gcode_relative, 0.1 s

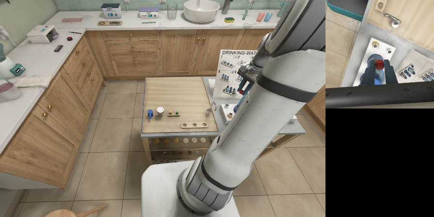R 424 -283 231, 0 1 -100, 91 41 0, 18. Base. Camera -3 143 702, 60 -6 -80, -10 -100 0

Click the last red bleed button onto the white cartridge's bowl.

G91 G1 X2.0 Y-19.1 Z2.4 A0.0 B0.0 C0.0 S9.7
